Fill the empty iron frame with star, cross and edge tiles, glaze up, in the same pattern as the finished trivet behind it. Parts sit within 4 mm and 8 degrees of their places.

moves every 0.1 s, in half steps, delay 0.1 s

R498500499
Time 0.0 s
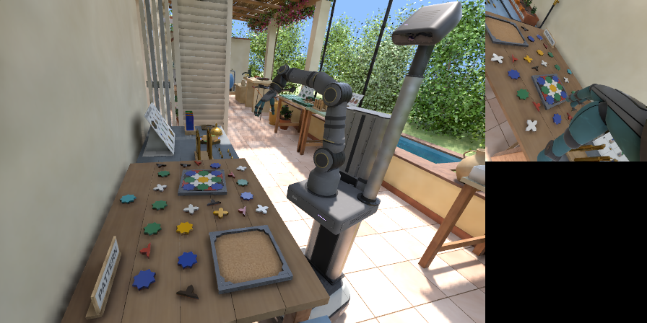C525 R531561524500600500416500446081t513490603i518589604m503590605e594527476

B503497495
B509490481
B517480464
B524470448
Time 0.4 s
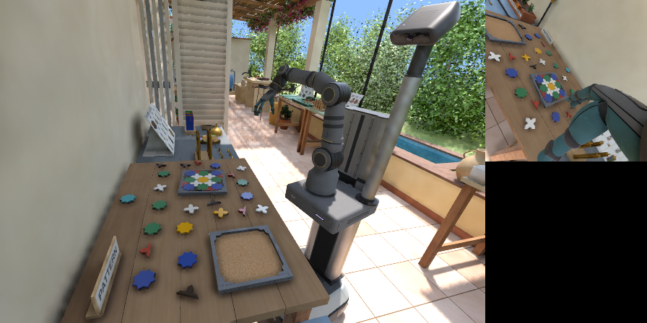C525 R530561527500600500414500449081t513490603i518589604m503590605e592527477

B530464437
B532461431
B531462432
B527466440
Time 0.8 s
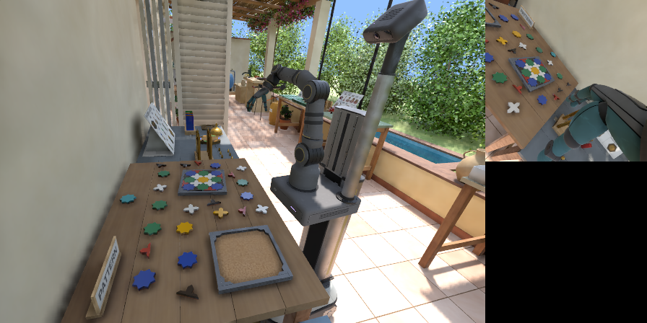C525 R522561547500600500406500465081t513490603i518589604m503590605e575527486

B521474454
B513484471
hold
hold
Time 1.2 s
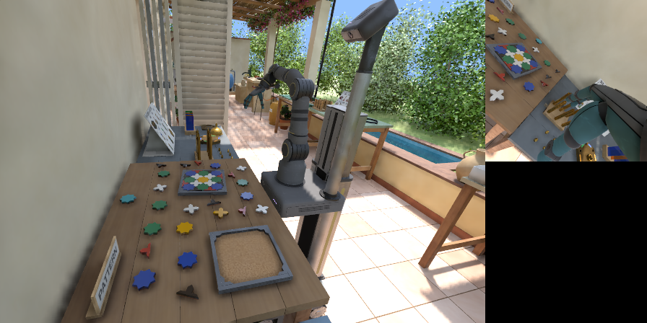C525 R519562562500600500403500476081t513490603i518589604m503590605e564527496

hold
hold
hold
hold
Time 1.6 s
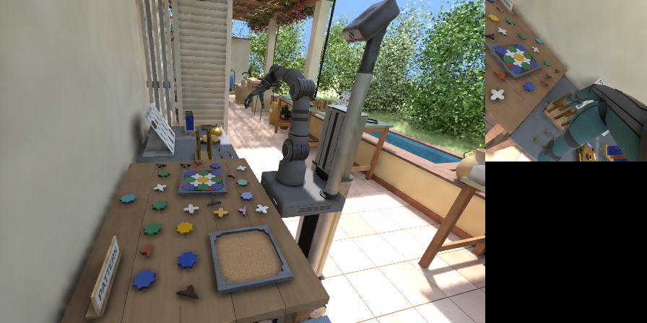C525 R520561561500600500403500476081t513490603i518589604m503590605e564527496

Ri499500500m500489500
Ri497500500m500467492
Ri496500500m501452473
Ri496500500m502460461
Rm502479466
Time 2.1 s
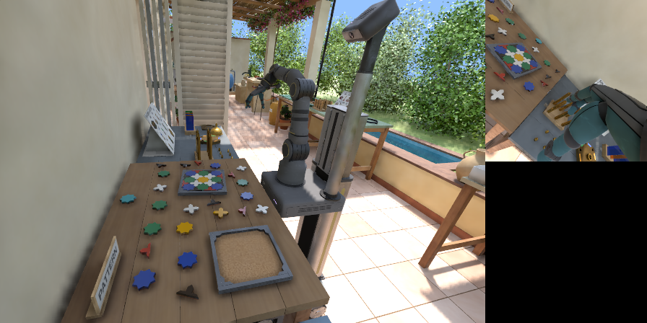C525 R520561561500600500403500476071t513490603i515589604m503557597e564527496

hold
Rm500499493
hold
R496502494t500504501i500495501
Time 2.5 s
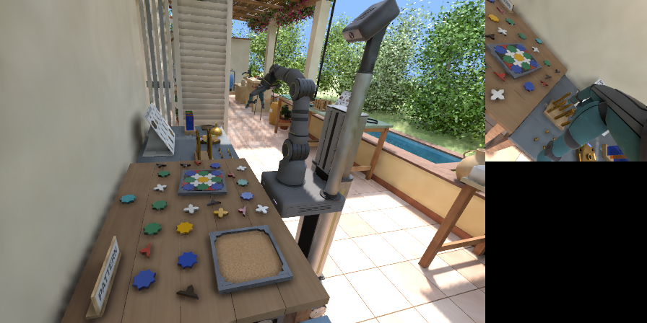C525 R520561561500600500403500476060t513489603i513588604m505537563e564527496

R488510478500496500500t500510501i500490501
R479520458500492500500t500512501i500488501
R467530433500488500500t500513500i500491499
R458540413500484500500t500512500i500492499
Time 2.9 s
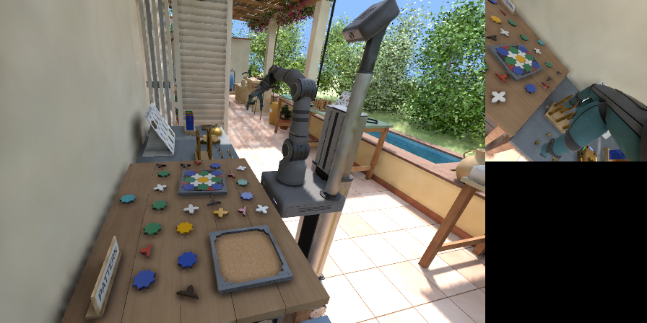C525 R518563557500600500404500473044t513500605i513576606m505537563e564527494

R452546399500482500500t500502500i500500499
R448550391500480500500t501515499i501486499m500500498
R446552387500480500500t500503500i500496500m501500500
R446554387500480500500t500503500i500496500m500500501
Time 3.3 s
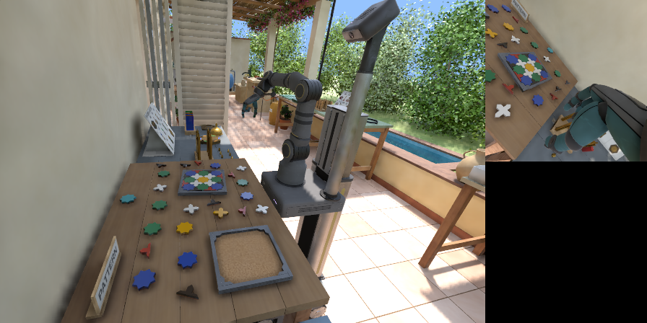C525 R511571541500600500407500464028t513511605i513566605m505537562e567526484

R446554387500480500500t499499500m500500501
R448554387498480500500
R448552387498480500500e515508466
R448552387498480500500e511506472
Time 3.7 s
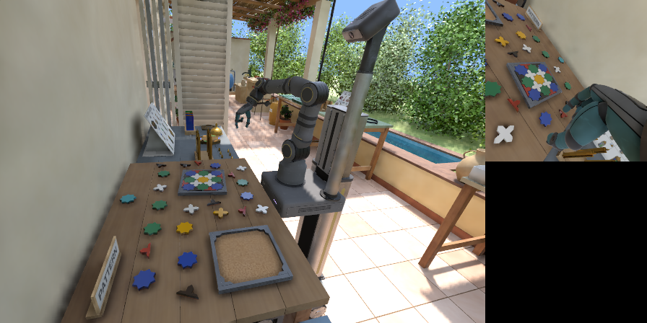C525 R502580522500600500412500453027t513512604i513566605m505537563e571527476

R446552389500478500500
R446554389500478500500
R448554389500480500500
R448554387500480500500
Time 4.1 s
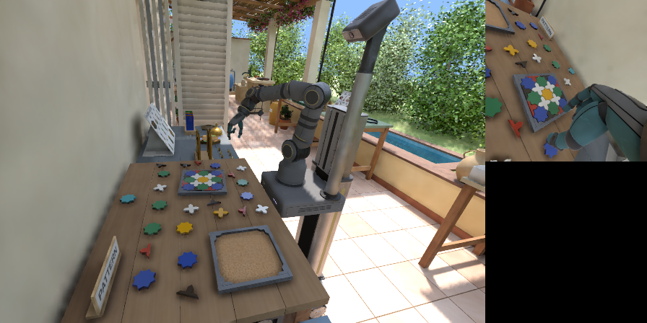C525 R493589504500600500418500443026t513512604i513566605m505537563e572528472

R448552387500480500500
R446552387498480500500
R446552389498480502500
R446554387498480502500
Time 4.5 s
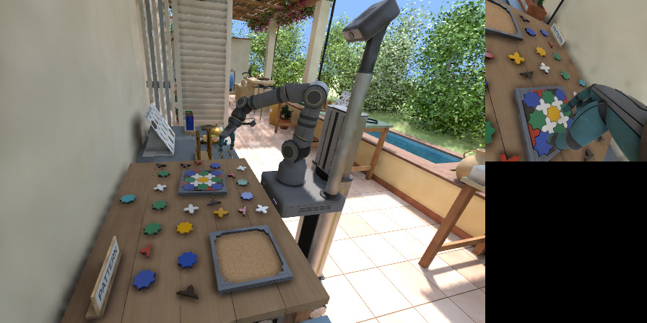C525 R485598485501600501425501434026t513512604i513566605m505537563e572528474

R446554387500480502500
R446552387500480502500
R446552387498480502500
R444552387498480502500
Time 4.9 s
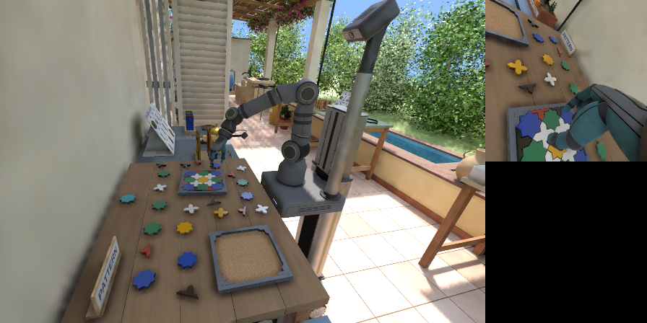C525 R477607466500600501433501426026t513512604i513566605m505537563e564526482

R444552387498480502500
R444552387498480502500
R444552387498480502500
R446554389498480502500
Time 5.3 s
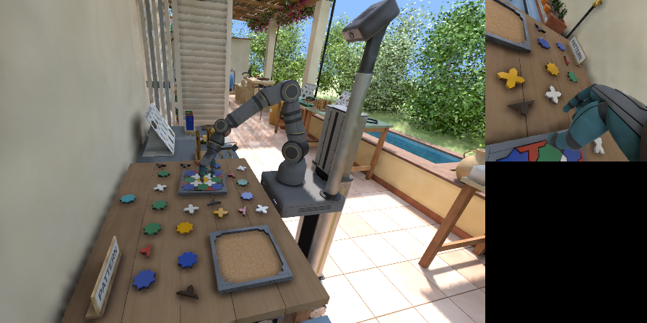C525 R469616447500600500442501418026t513512604i513566605m505537563e548529492

R448556395500482502500
R454552407500484502500
R460540423500486500500
R469524443500490500500
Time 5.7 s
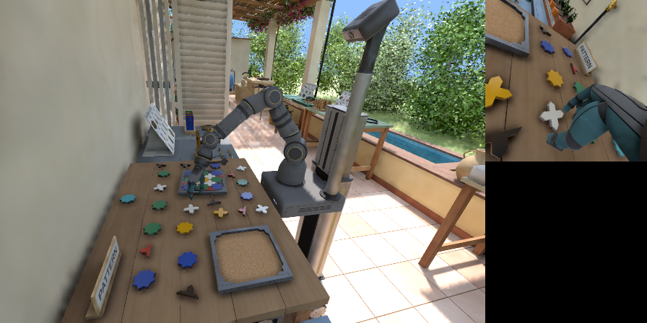C525 R461624430500600500451500413026t513512604i513566605m505537563e530537491

R481512468
R490504486500498502500
hold
hold
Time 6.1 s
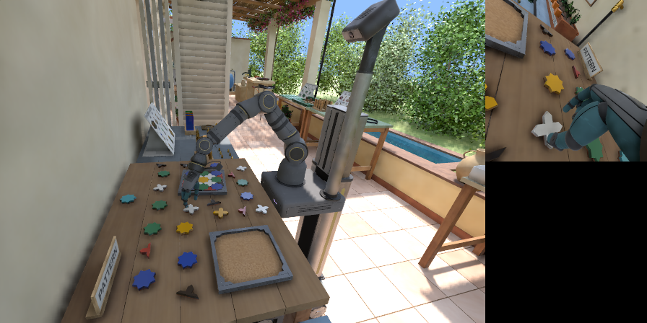C525 R458627424500600500454501411026t513512604i513566605m505537563e524541487

hold
R500500502
hold
R500504504
R498516506
R498530506
R498540506
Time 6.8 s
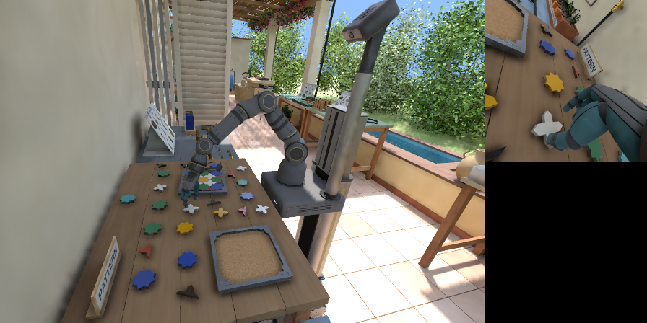C525 R458627425500600500454500411026t513512604i513566605m505537563e523542487

R498540504
R500534502
R500524500
hold
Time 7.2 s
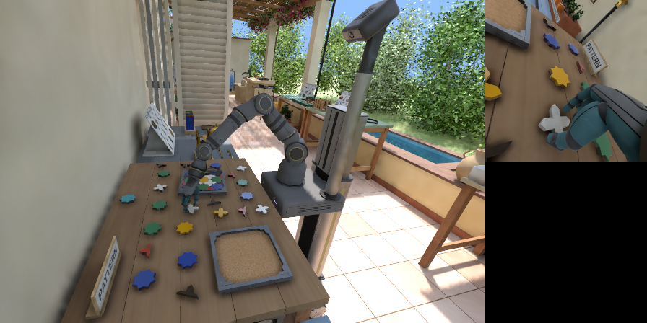C525 R457634425500600500454500411026t513512604i513566605m505537563e520544488

hold
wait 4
R500498502
R498498504
hold
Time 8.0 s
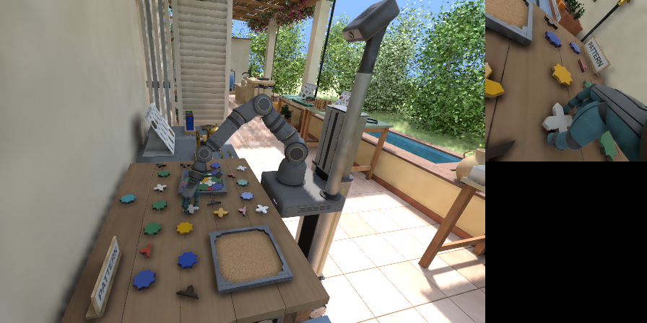C525 R457635425500600500454500411026t513512604i513566605m505537563e520545488

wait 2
Rt500502500i499499500
Rt500505500i499495500
Rt500505500i500495500
Rt500505500i500495500
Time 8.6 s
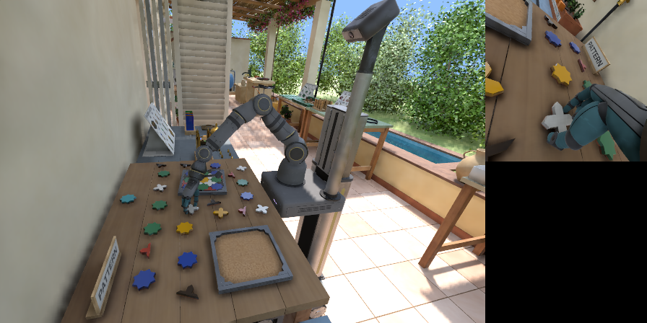C525 R457635425500600500454500411024t513514604i512565605m505537563e520545488

Rt500504500i500496500
Rt500504500i500496500
Rt500504500i500496500
Rt500504500i500495500
Rt500502499i500497499
Rt500505499i501495499m500500497
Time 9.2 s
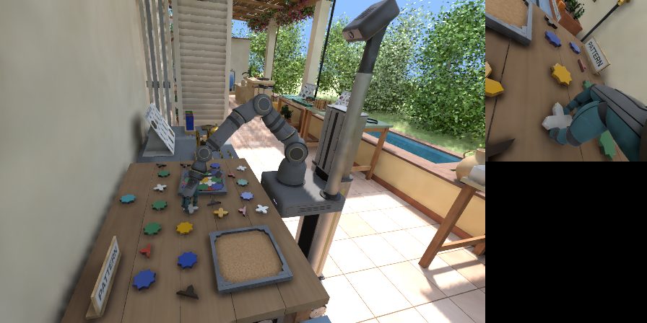C525 R457635425500600500454500411015t513520605i512559606m505537563e520545488

R500498500
R500488500t501507499i501494499
R502472500m500500497
R512458492t500505499i500495499
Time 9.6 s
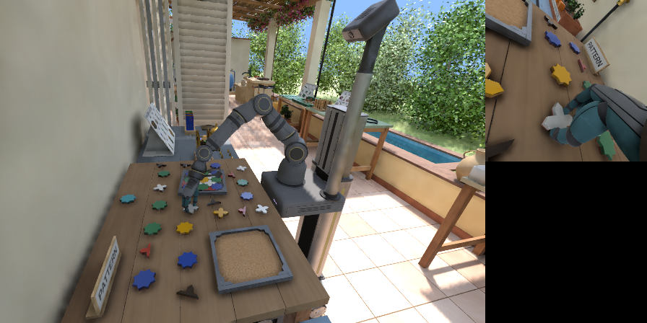C525 R457635425500600500454500411014t513520604i513558605m505537560e520545488

R528450481t500504499i500496499m500500497
R553454463500502500500
R575464448
R591476436
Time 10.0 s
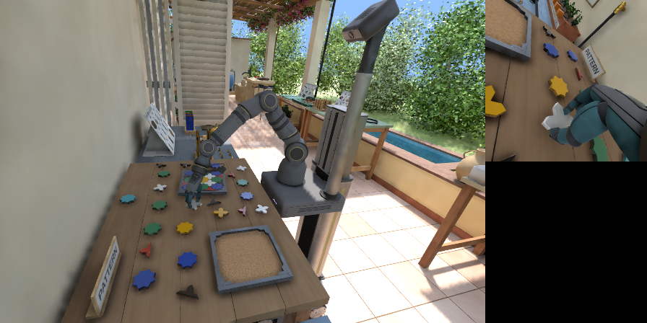C525 R463627422500600500454500411015t513520604i513558605m505537557e525541487

R602486428500502500500t500505499m500500501
R606494426t500506499i500495499
R610498424500504498500i501494499m500500499
R610498424t501507499i501493499
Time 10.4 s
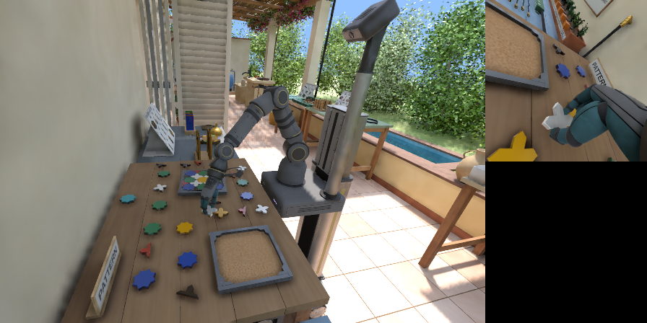C525 R479625410499600501453500412014t513520604i512558605m505537557e534535481

R610498424t500508499i501492499m500500498
R608498424498502500500t501508498m500501498
R608498424498502500500
R604504426t501505499i501495499
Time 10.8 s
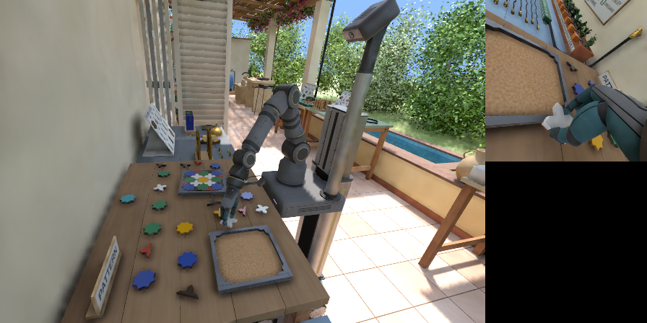C525 R497625397500600500451500413014t513521604i513558606m505537555e543532474

R600510430500502500500t500503500i501496499m500500501
R583516440500502500500m500499502
R567516453
R543510471t500505499
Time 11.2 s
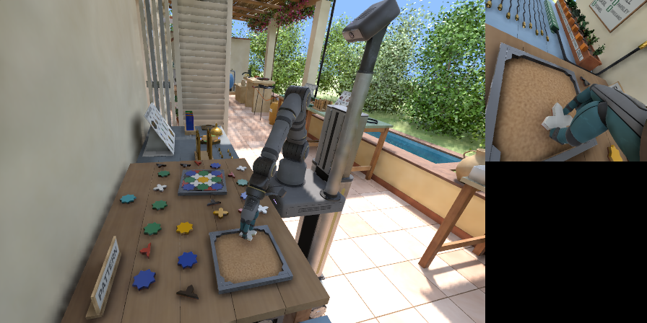C525 R513627386500600500450500413015t513520605i513558605m505537556e552531465

R522504486
hold
R500500500
hold
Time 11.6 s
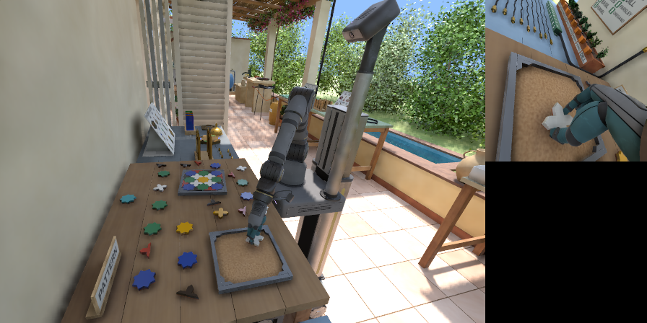C525 R517628383500600500450500413014t513520605i513558605m505537556e556532462

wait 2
R498502502500502500500
R498508504500504500500
R498516504
R498522504
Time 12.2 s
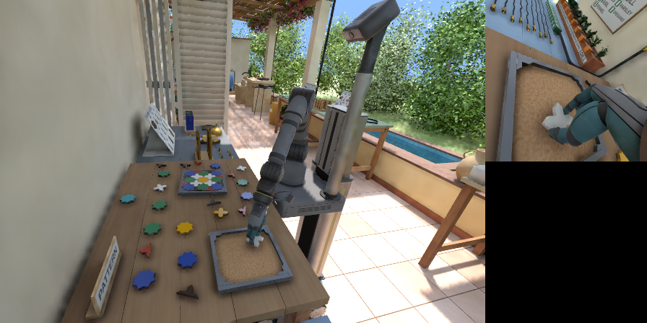C525 R517629383500600500449500414014t513520605i513558605m505537556e556532462

R498522502
R498518502
hold
R500504502
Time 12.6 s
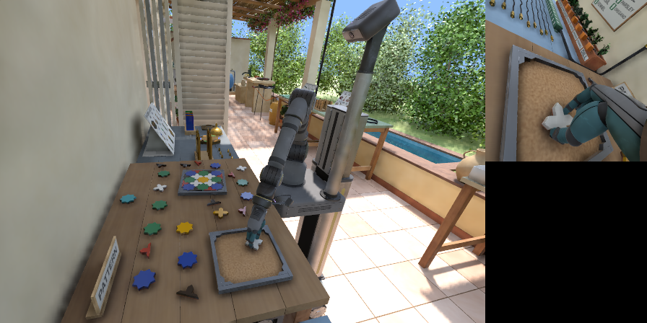C525 R517632383500600500449500414014t513520605i513558605m505537556e556533459

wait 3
Rt500503499i500497499m500500501
Rt500501500i500499500
Rt500499500i500501500m500500499
Rt500499500i500501500m500500499
Rt500498500i500502500
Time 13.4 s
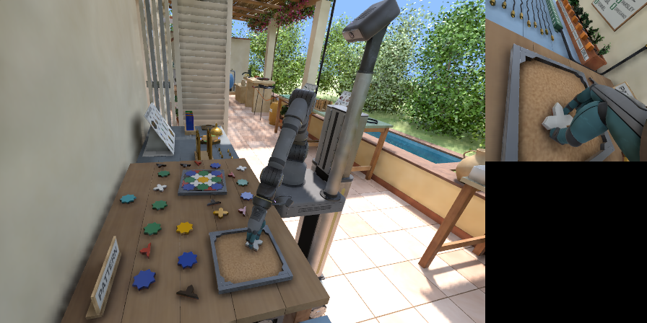C525 R517633383500600500449500414016t513519605i513559605m505537556e556533459

Rt500497500i500503500
Rt500494500i500506500m500500501
Rt500494500i500506500m500500504
Rm500500505
Rm500500505
hold
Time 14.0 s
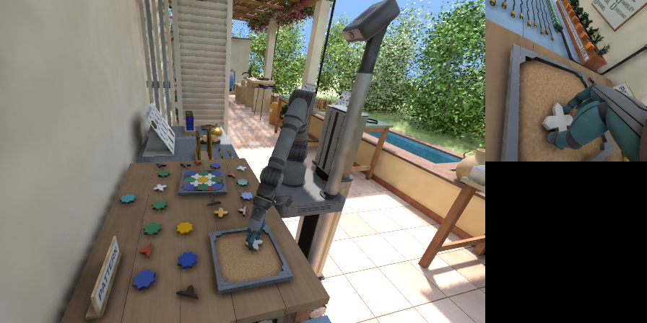C525 R517633383500600500449500414025t513513605i513566605m505536559e556533459

hold
R498496502
R498484502
R496472504500502500500
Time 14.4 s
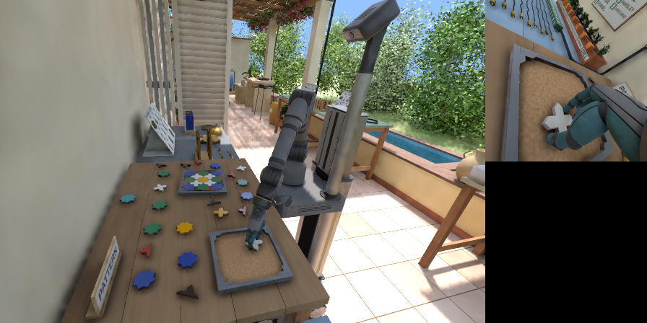C525 R517633384500600500449500414026t513512605i513566605m505536562e556533459

R482462514500506500500
R463462527500512500500
R437470547500522500500
R417480564500528500500
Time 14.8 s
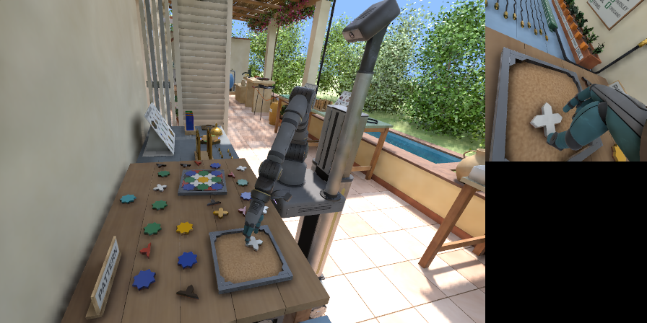C525 R514627386500600500445500416027t513512605i513566605m505536562e556532462

R400488576500534500500
R390492584500538500500
R386494588500540500500
R384498590500540500500
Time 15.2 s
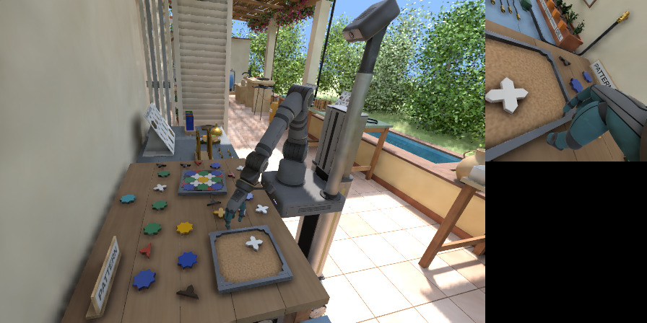C525 R498625398500600500430500429027t513512605i513566605m505536562e555531466

R384498590500540500500
R384500588500540500500
R384500588500540500500
R384500590500540500500
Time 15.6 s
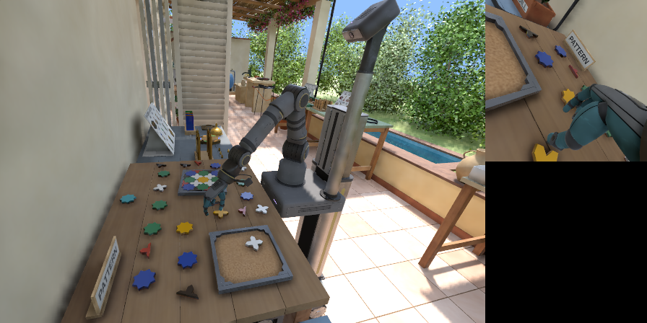C525 R479625412500600500416500446027t513512605i513566605m505536562e550531467

R384500590500540502500
R384500590500540502500
R384500590500540502500
R384498588500540500500
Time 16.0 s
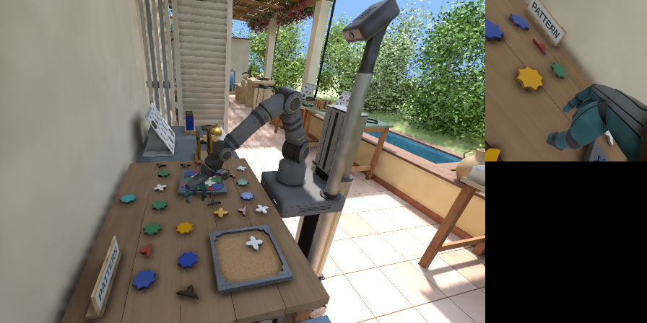C525 R460625426500600500406500467027t513512605i513566605m505536562e544534466

R384498590500540500500
R386500590500540500500
R386500588500538502500
R386500588500538502500
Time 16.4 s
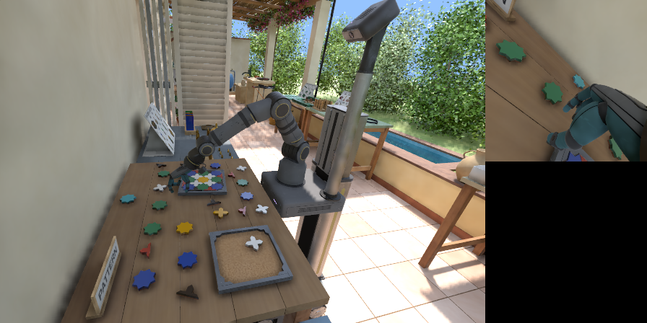C525 R441625441501600500401501489027t513512605i513566605m505536562e534539464

R390502584500538502500
R398506578500536502500
R415508566502530502500
R435508551500522502500
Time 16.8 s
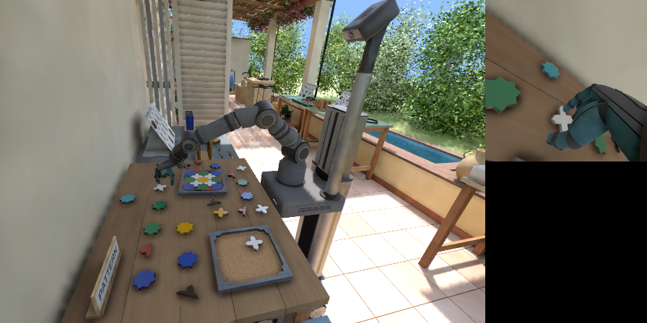C525 R423625454500600500401500511027t513512605i513566605m505536562e523548463

R459506531500514502500
hold
R494500506
hold
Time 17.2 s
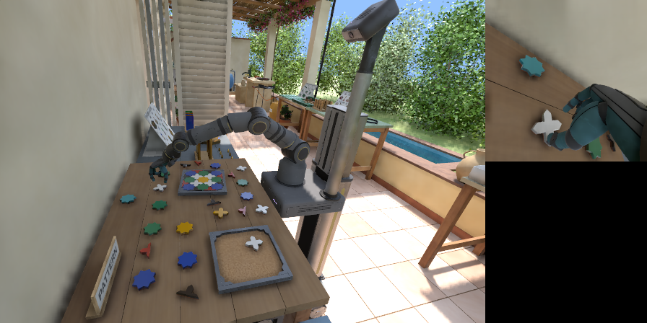C525 R416626459500600500402500519027t513512605i513566605m505536562e517555464

hold
hold
R500512500
R500528500
R500540500
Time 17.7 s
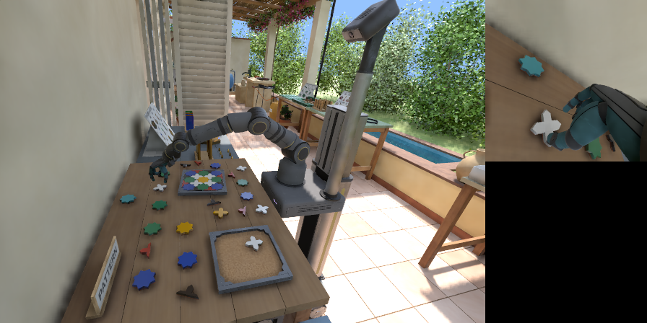C525 R416627460500600500402500519027t513512605i513566605m505536562e517555464

R498542500
R498536502
R500528502
R500516502500502500500
